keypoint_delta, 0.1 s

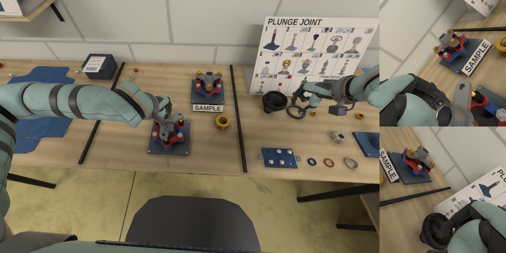R 338 378 301, 0 100 0, -29 0 96, 12, tips 12 22 105, 13 57 105, 6 36 62. L -83 404 278, 1 100 0, -24 0 -97, 29, tips 13 -17 105, 19 -59 105, 3 -59 105. Base. Camera 541, -1 86 52, 100 1 0

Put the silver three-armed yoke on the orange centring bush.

R500500500499500504502500495t500500500i500500500m500500500 L500499500504501515497501486t502479494i499513496m501508497 B500500500
